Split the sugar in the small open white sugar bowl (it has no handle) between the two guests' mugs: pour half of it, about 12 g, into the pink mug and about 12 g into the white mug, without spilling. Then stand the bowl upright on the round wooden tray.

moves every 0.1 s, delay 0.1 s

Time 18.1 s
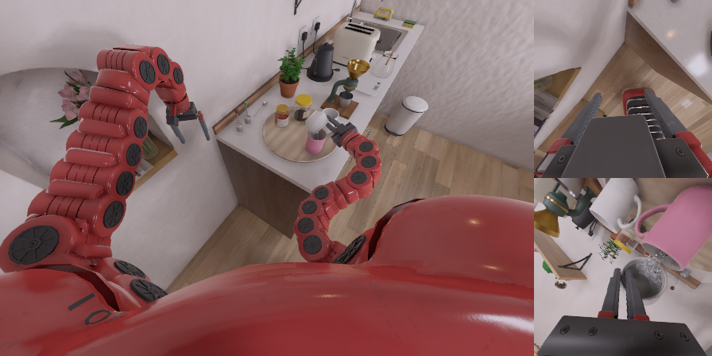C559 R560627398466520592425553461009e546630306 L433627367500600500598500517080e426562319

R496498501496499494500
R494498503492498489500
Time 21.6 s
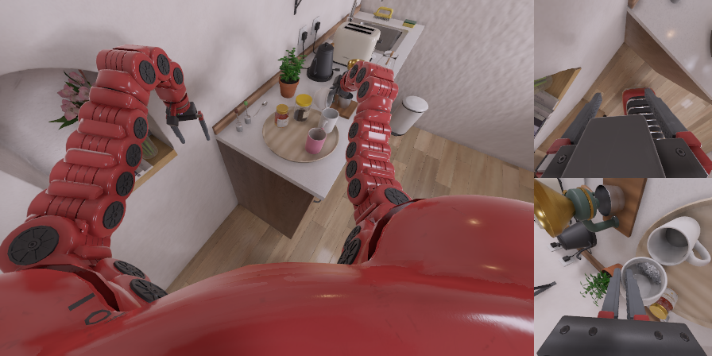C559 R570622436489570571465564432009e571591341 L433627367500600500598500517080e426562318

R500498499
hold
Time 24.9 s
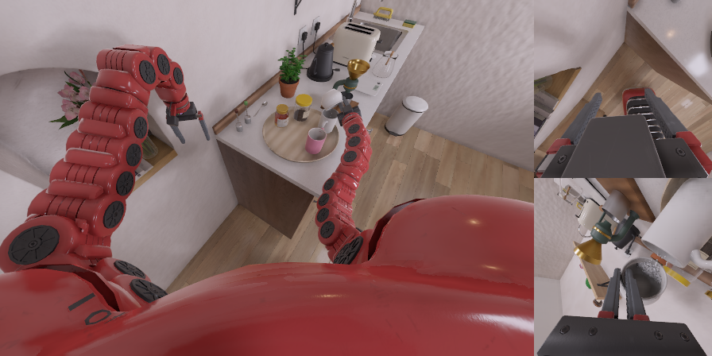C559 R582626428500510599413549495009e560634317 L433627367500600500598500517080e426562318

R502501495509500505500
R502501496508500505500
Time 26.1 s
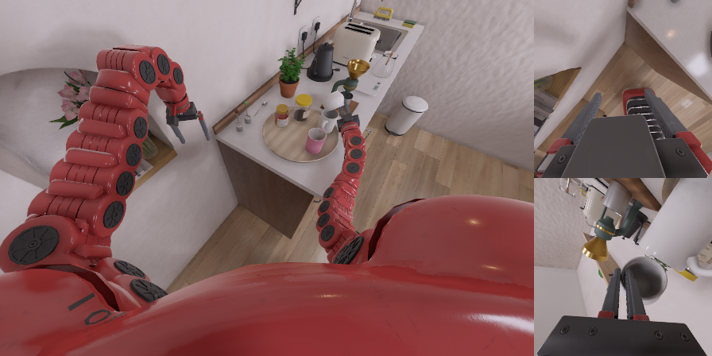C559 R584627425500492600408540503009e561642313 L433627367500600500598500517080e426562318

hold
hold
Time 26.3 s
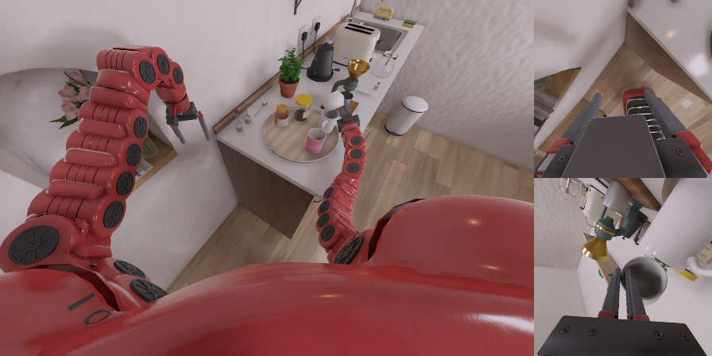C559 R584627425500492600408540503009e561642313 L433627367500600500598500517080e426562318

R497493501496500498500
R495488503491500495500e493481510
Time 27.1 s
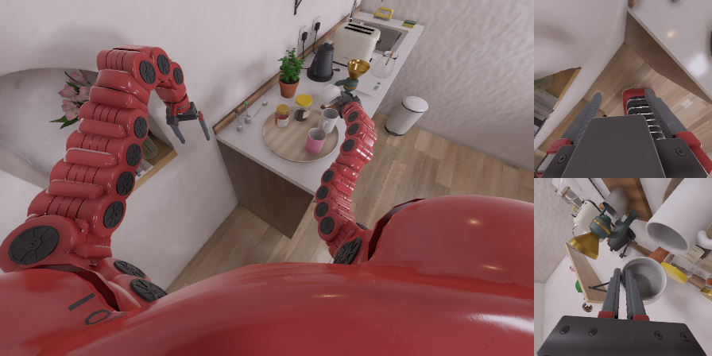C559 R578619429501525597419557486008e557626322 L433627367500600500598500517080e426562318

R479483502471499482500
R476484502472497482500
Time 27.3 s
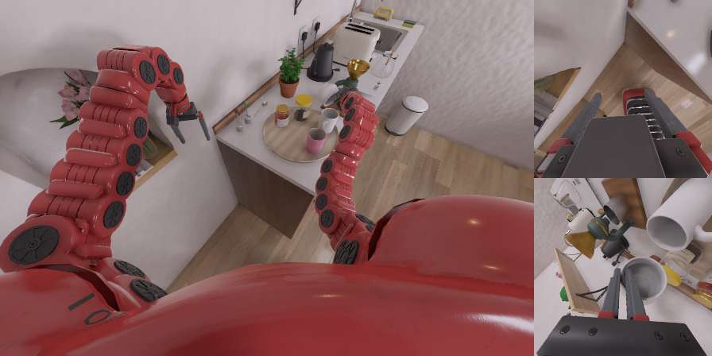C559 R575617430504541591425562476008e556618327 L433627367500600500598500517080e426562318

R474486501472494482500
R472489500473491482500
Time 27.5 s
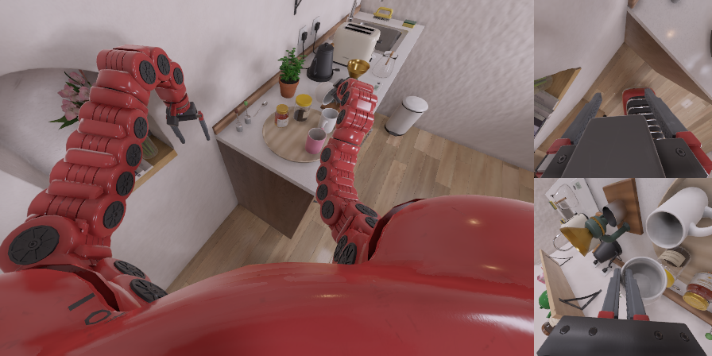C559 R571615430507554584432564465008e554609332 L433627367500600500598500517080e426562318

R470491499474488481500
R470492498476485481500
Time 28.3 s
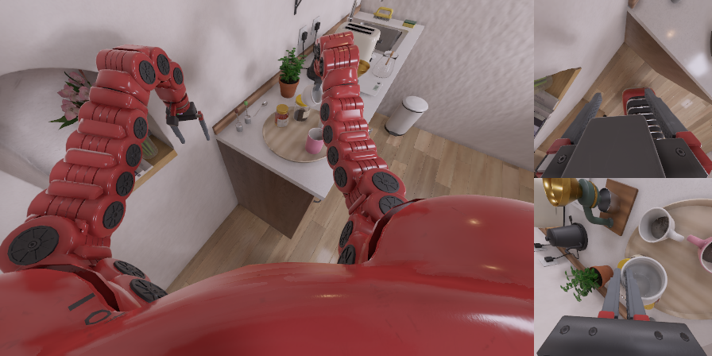C559 R552614430514582555482557420008e547576346 L433627367500600500598500517080e426562318

R471506485490473481500
R470505485492472481500
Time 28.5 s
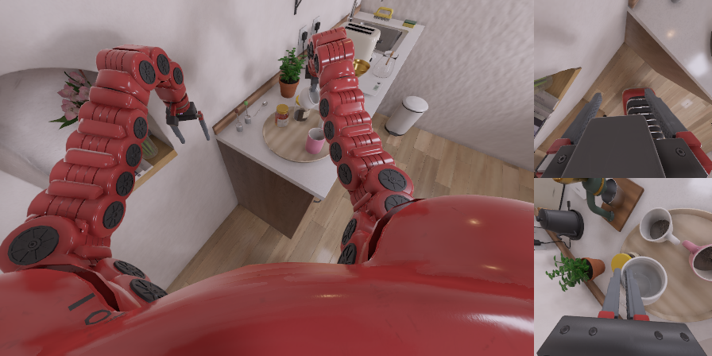C559 R547614428515584552500553415008e546572345 L433627367500600500598500517080e426562318

R470508483493472481500
R471509481495472480500
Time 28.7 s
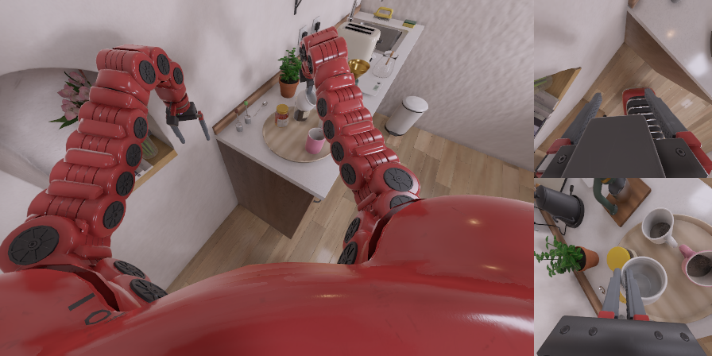C559 R543616426517585551519548414008e544570344 L434627367500600500598500517080e426562318

R471512479496473478500e481507484 Le501498503
R472513478497475478500e477517482 Le502498503
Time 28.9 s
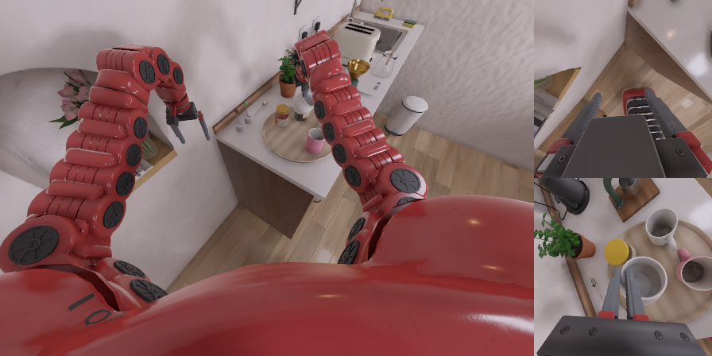C559 R538617423518584551537542417008e542570342 L434627367500600500598500517080e426562318

R476512481498479481500e476522484
R479508486500484484500e473526485
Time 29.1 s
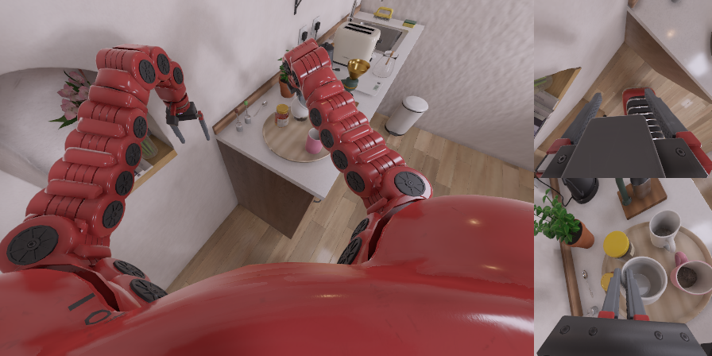C559 R534619420521582553553536423008e538571339 L433626367500600500598500517080e426562318

R483508489501488487500e465537486
R486509489501490489500e459542487
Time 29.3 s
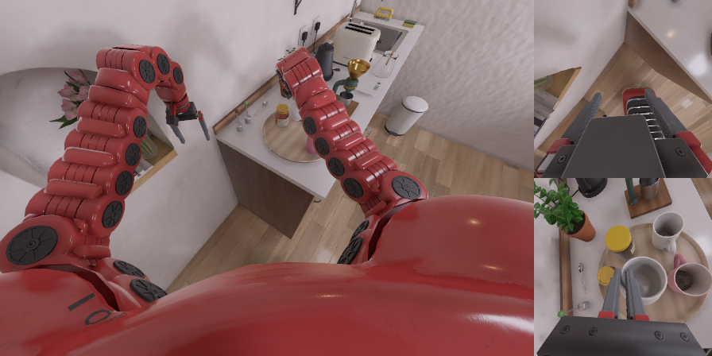C559 R531621418523581554562531428008e535575336 L434627367500600500598500517080e426562318

R488512487501492488500e454544482
R488520484502492484500e446548477
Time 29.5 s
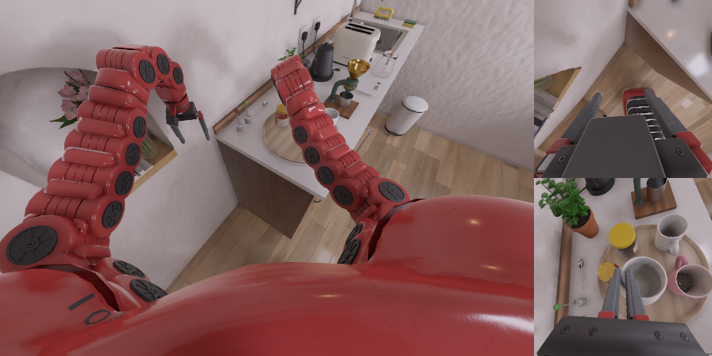C559 R528622417524579557568528432008e529582334 L434627367500600500598500517080e426562318

R485526482503491480500e440551471
R484536482504490479500e440557466
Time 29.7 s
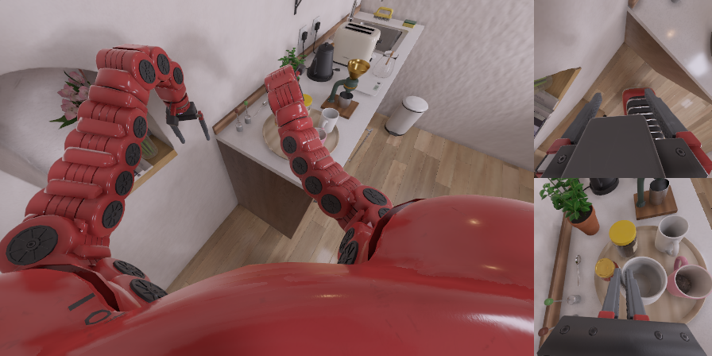C559 R526625415527576559573524436008e522588330 L434626367500600500598500517080e426562318

R486547483504492480500e446562468
R491553486503494483500e459563474
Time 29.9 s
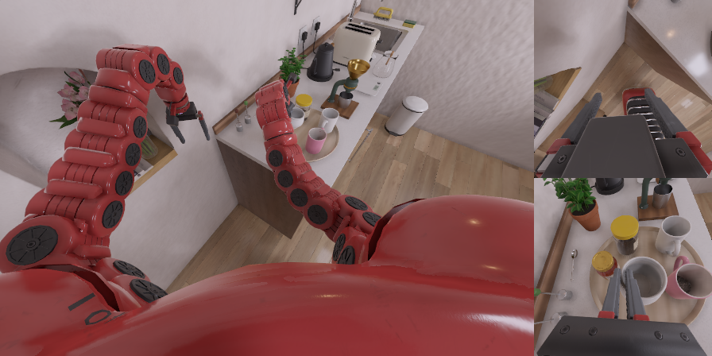C559 R524631413532571563579517441008e512597325 L434627367500600500598500517080e426562318

R496551491503496488500
R499542494502498492500
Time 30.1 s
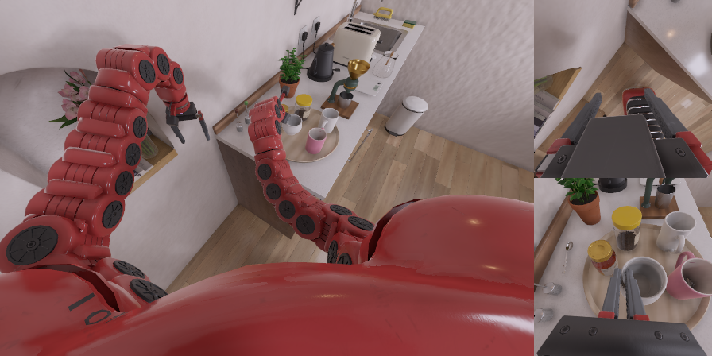C559 R522640411536568564582511444008e505607320 L434627367500600500598500517080e426562318

R500528498
R500518498
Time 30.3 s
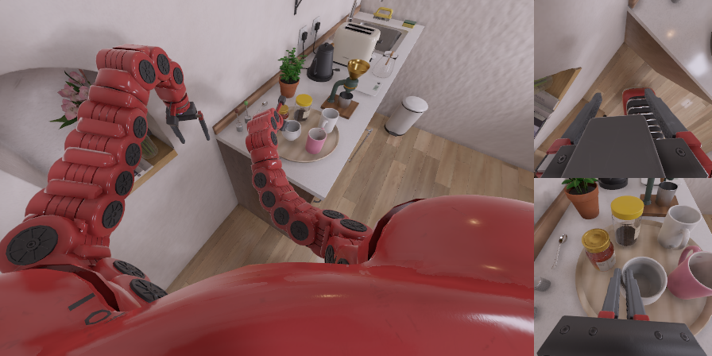C559 R522647410538565566583508445008e502614317 L434627367500600500598500517080e426562318

R500508499
hold
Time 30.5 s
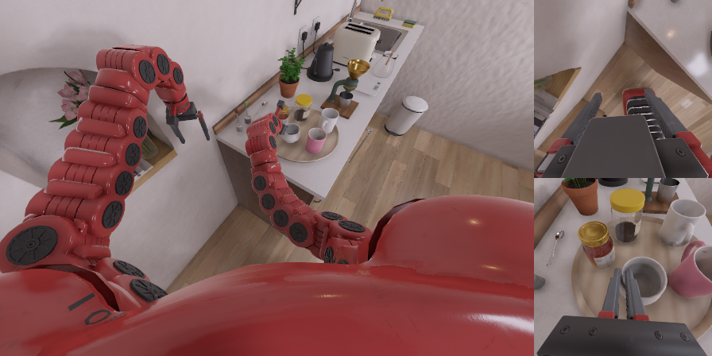C559 R522650410538565566583507445008e502617317 L433627367500600500598500517080e426562318

hold
hold
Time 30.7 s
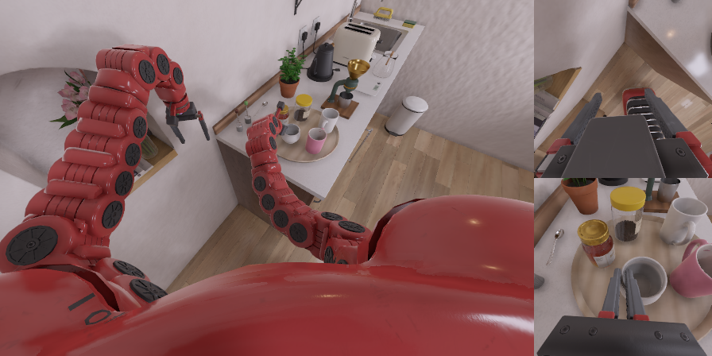C559 R522651410538565566583507445008e502618316 L433627367500600500598500517080e426562318

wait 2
R502498499500500499500
hold
R502497500
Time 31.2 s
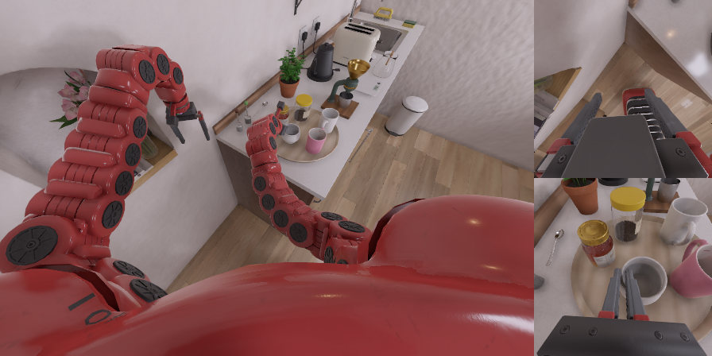C559 R522651410538565566583508445008e502618317 L433627367500600500598500517080e426562318

hold
hold
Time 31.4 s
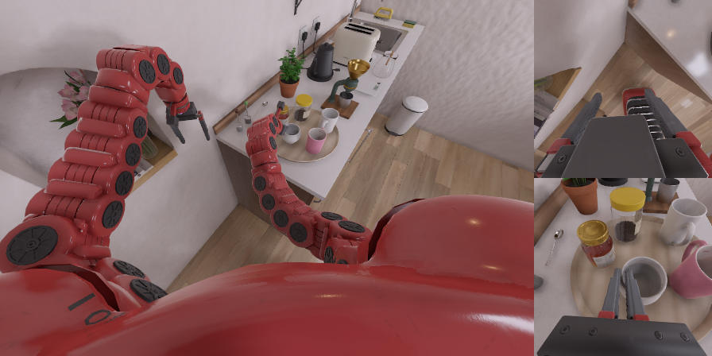C559 R522651410538565566583507445008e502618317 L434627367500600500598500517080e426562318

R501498499
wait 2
R501499498
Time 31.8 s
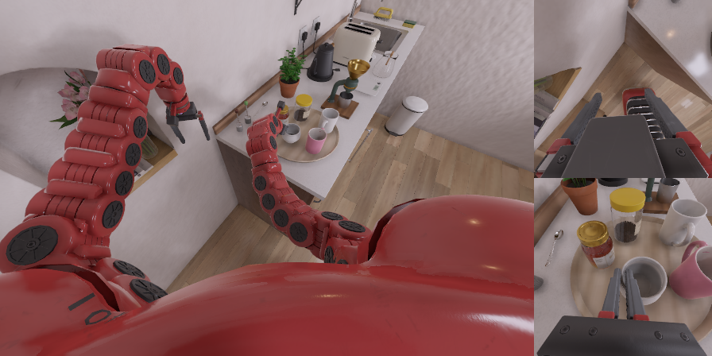C559 R522651411538565566583507445008e502618317 L434627367500600500598500517080e426562318

R501501498
R500503498
R500505499
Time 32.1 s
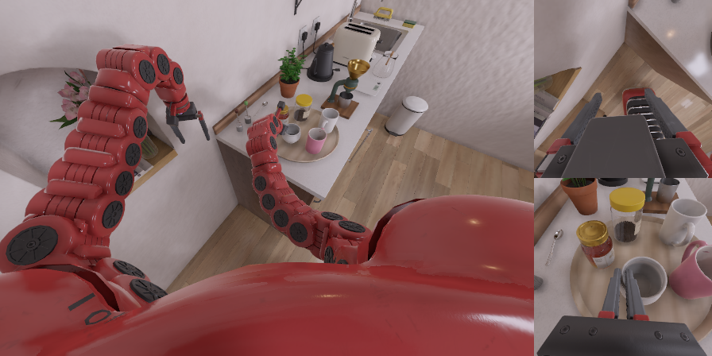C559 R523651410538565566583507445008e502618317 L434627367500600500598500517080e426562318

R500505499
R501505499
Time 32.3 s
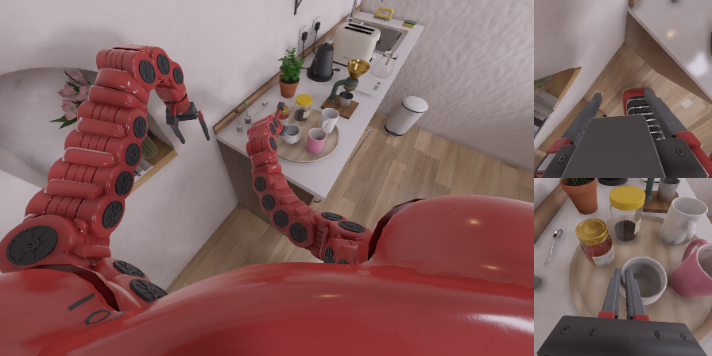C559 R522652410538565566583507445008e502619317 L434627367500600500598500517080e426562318

R501504499
R501498499
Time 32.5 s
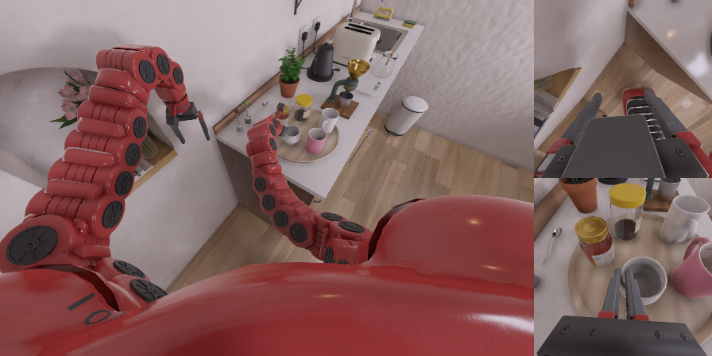C559 R522653410538565566583507445008e502619317 L434627367500600500598500517080e426562318

hold
hold
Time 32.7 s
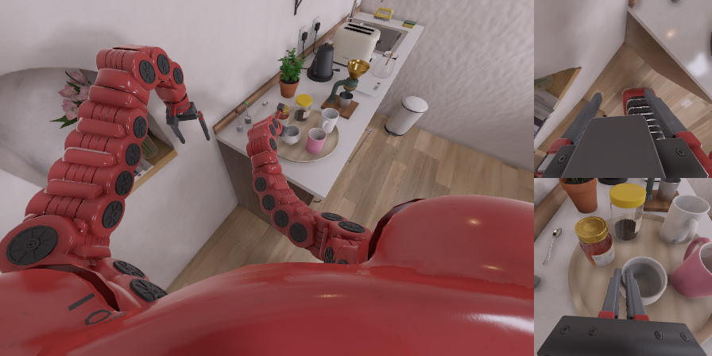C559 R523653411538564566583507445008e503620317 L434627367500600500598500517080e426562319

hold
hold
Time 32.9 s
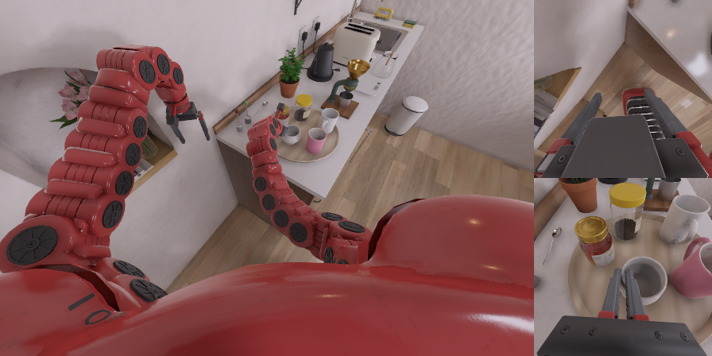C559 R522653410538565566583507445008e503619317 L434627367500600500598500517080e426562318

hold
R500499499500500500532
hold
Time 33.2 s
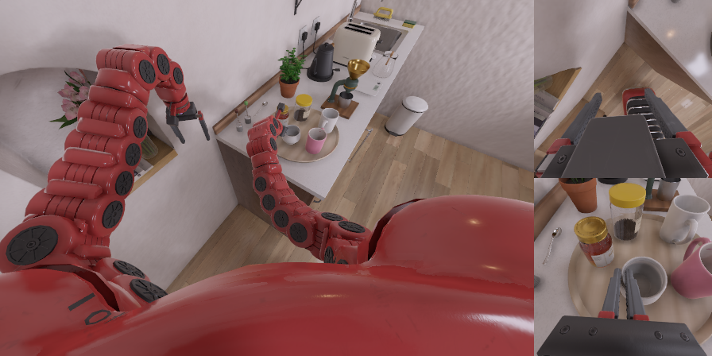C559 R523653411538565566583507445008e503619317 L434627367500600500598500517080e426562318

hold
hold
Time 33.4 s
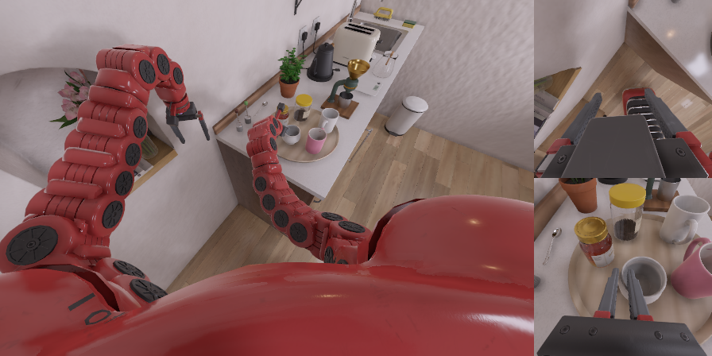C559 R522653411538565566583507445022e503619317 L434627367500600500598500517080e426562318

hold
hold
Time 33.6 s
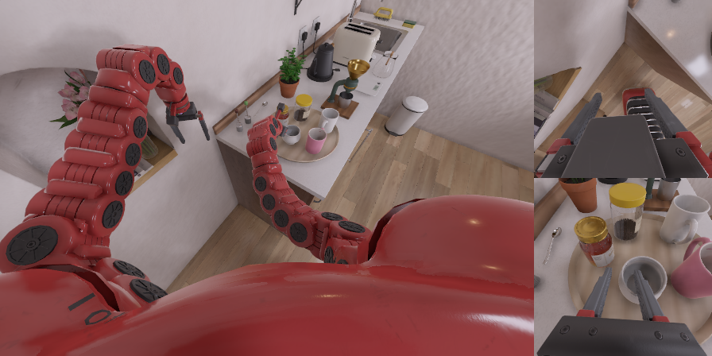C559 R522653411538565566583507445040e503619317 L434627367500600500598500517080e426562318

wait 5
R500499498
hold
hold
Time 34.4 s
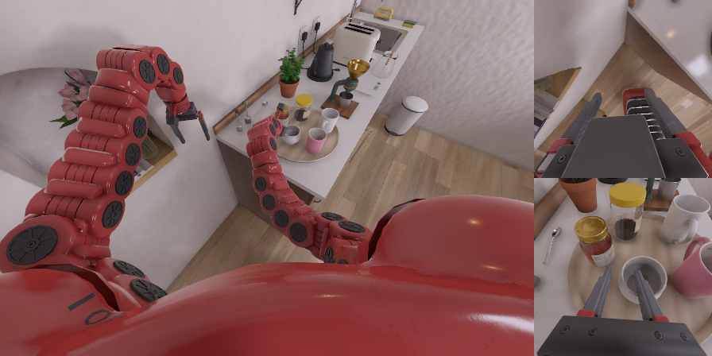C559 R522653410538565566583507445040e503619317 L434627367500600500598500517080e426562318

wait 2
R500494498
R499488497
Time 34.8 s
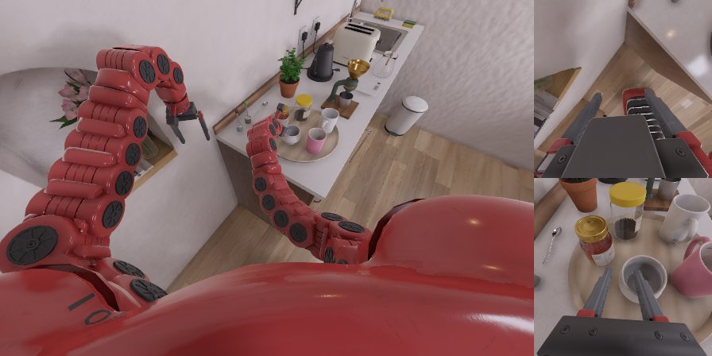C559 R522653410538565566583507445040e502619317 L434627367500600500598500517080e426562318

R497477493
R495467489
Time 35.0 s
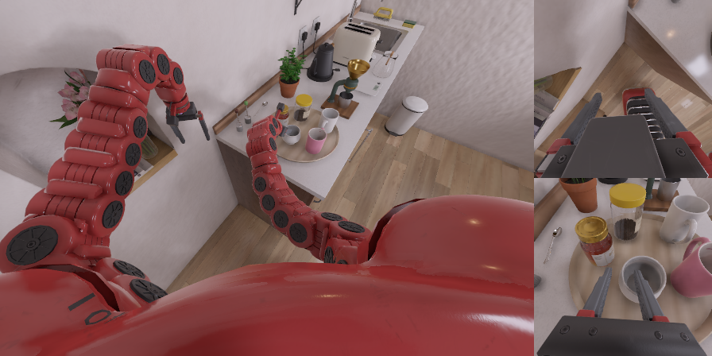C559 R522652410538565566583507445040e502619316 L434627367500600500598500517080e426562318

R491458482
R487455475e476481488
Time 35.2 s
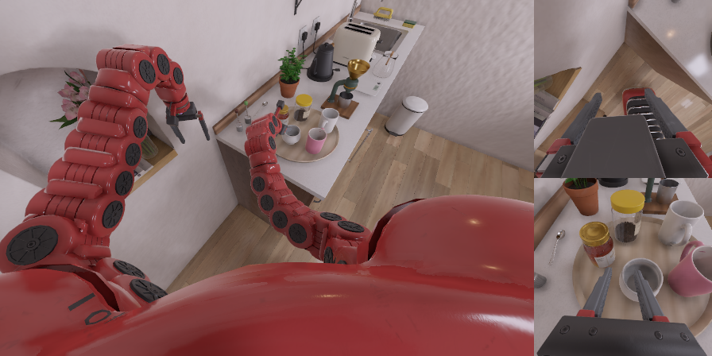C559 R522649409538565566583507445040e501617316 L434627367500600500598500517080e426562318

R483455469
R482457467
